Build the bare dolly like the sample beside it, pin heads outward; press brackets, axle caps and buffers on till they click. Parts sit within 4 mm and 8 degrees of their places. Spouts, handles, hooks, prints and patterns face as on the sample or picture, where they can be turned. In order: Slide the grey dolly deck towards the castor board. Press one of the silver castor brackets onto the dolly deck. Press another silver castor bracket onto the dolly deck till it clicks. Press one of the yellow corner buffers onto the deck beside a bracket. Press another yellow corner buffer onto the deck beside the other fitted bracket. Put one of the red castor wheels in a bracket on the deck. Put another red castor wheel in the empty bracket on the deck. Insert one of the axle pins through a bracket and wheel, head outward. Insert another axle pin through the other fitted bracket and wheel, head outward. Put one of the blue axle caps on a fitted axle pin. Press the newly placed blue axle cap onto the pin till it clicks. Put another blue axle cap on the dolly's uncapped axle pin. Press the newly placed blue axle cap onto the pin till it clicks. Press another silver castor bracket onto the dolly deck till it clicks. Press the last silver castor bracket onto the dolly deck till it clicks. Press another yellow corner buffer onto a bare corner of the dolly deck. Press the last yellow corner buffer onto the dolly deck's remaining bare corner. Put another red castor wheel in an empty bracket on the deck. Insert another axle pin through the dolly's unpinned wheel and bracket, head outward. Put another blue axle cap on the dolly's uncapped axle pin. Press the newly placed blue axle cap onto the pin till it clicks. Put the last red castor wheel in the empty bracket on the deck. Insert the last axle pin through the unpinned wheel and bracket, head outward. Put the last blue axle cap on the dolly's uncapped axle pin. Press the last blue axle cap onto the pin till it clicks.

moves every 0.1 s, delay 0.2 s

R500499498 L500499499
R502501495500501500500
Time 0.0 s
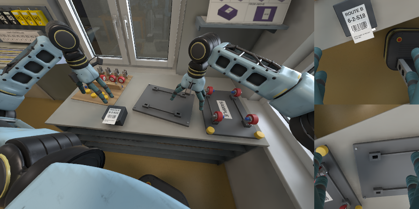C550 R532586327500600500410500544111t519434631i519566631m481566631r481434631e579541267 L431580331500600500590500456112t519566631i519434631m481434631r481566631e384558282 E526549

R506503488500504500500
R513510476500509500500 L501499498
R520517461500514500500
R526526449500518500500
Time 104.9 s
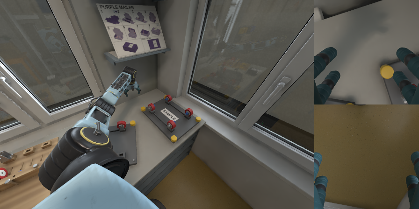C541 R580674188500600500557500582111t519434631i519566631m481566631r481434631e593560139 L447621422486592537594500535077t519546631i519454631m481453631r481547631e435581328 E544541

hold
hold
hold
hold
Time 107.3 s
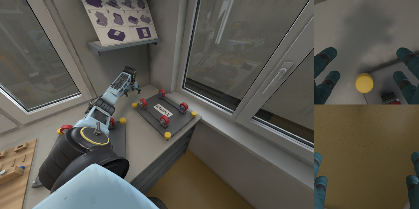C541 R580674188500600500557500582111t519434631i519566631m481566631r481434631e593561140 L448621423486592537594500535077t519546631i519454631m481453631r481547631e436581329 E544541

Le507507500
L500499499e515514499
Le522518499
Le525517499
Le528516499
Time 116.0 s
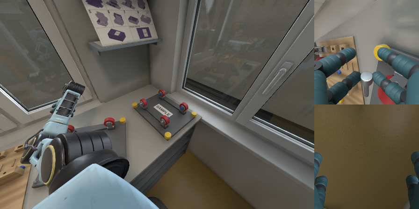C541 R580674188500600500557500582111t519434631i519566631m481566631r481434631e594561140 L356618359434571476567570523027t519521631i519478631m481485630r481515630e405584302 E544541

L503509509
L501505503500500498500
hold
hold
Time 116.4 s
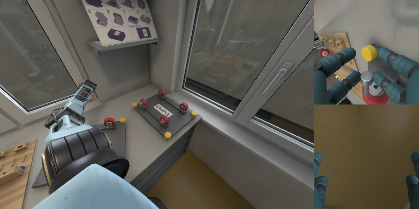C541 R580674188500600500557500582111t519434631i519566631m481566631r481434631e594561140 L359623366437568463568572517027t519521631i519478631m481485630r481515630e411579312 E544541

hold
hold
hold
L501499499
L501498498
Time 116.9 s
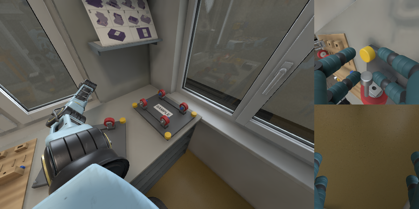C541 R580674188500600500557500582111t519434631i519566631m481566631r481434631e594561140 L359623367438569463569571517027t519521631i519478631m481485630r481515630e411579313 E544541

hold
hold
L500499499
hold
hold
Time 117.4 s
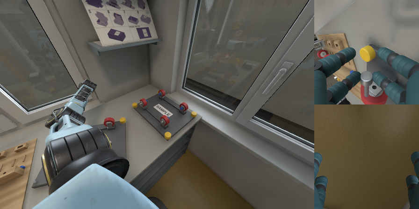C541 R580674188500600500557500582111t519434631i519566631m481566631r481434631e594561140 L359623366438569464569571517027t519521631i519478631m481485630r481515630e411579312 E544541

L500502499499500500500
L499506499
L498511498498499499500
L497515497498499499500
L497517497498499499500
L498516497498499500500
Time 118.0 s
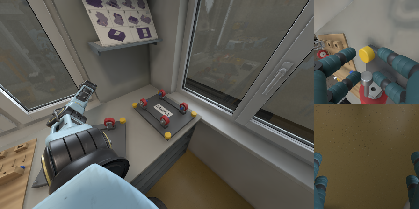C541 R580674188500600500557500582111t519434631i519566631m481566631r481434631e594561140 L358625366438569462569571517027t519521631i519478631m481485630r481515630e411580313 E544541

L499510496
L500505495
L501501493
L502500492500500499500
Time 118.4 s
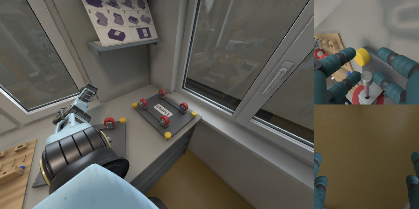C541 R580674188500600500557500582111t519434631i519566631m481566631r481434631e594561140 L358631365439568460569571516027t519521631i519478631m481485630r481515630e414581315 E544541

L503499490
L503499488
L503499485
L504499483
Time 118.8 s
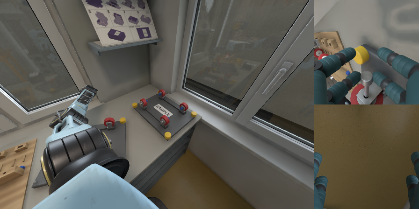C541 R580674188500600500557500582111t519434631i519566631m481566631r481434631e594561140 L358632363439569460569570515027t519521631i519478631m481485630r481515630e412582312 E544541

L504499481e488506478
L504499480
L504499482
L504499485
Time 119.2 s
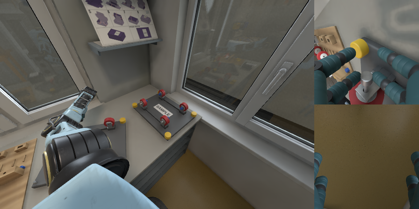C541 R580674188500600500557500582111t519434631i519566631m481566631r481434631e594561140 L360632356439569460569570515027t519521631i519478631m481485630r481515630e407585303 E544541

L502499490
L501500493
L501499496
L501499498
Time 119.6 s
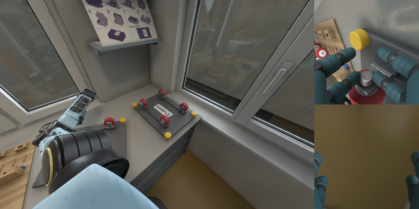C541 R580674188500600500557500582111t519434631i519566631m481566631r481434631e594561140 L361632352439569460570570515027t519521631i519478631m481485630r481515630e405587299 E544541

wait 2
Lm500505498r500495498
L500500499m500501500r500501500
Lt500502500i500498500m500498500r500502500
L500498499t500504500i500496500m500496500r500503500
L500495500t500503500i500498500
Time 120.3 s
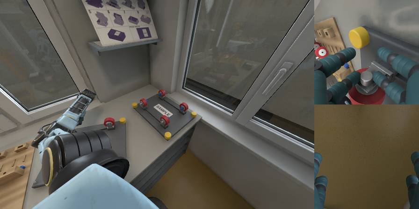C541 R580674188500600500557500582111t519434631i519566631m481566631r481434631e594561140 L361632351440569459569570515027t519521631i519478631m481485630r481516630e405587298 E544541

L498490501i500499500r500502500
L495479500501501497500
L491469497502502492500
L487464487504504484500
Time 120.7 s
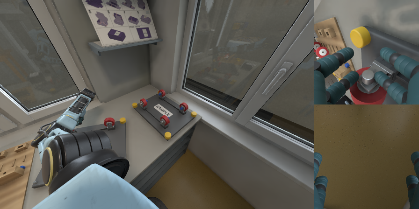C541 R580674188500600500557500582111t519434631i519566631m481566631r481434631e594561140 L361630352440569459570570516033t519525631i519476631m481481630r481519630e405587298 E544541

L481464477507506477500r500493498
L477472466511507471500m500497500r500497499
L474481461515508468500m500496501r500502501
L473491456519509467500m500496501e492504466
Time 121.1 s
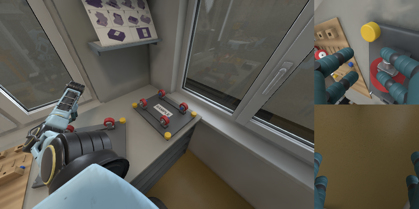C541 R580674188500600500557500582111t519434631i519566631m481566631r481434631e594561140 L357620348451580465581556515033t519525631i519476631m481481630r481521630e402585294 E544541

L472497454523508468500r500503501e494504467
L472500452527506472500
L472502451531504475500m500499500r500502500
L472503450534501481500m500499500
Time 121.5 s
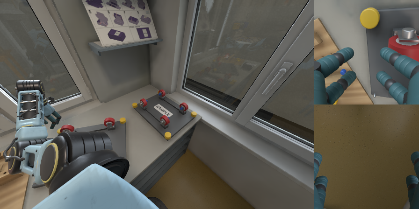C541 R580674188500600500557499582111t519434631i519566631m481566631r481434631e594561141 L347615333490599493598511514033t519525631i519476631m481477631r481523631e398586280 E544541

L472504450536498485500e499501466
L472504449538494490500e500500458
L472504449538491495500e503499453
L473503448538486501500e509506451
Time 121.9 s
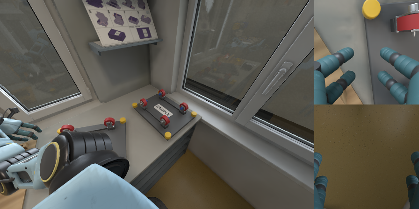C541 R580674189500600500557499582111t519434631i519566631m481566631r481434631e594561141 L339616318513595530598484511033t519525631i519476631m481476631r481524631e398587272 E544541

L474503449536482505500e515511454
L475504451534479509500e521517459
L476505453530476512500e526522464
L477506454526473514500e532526467
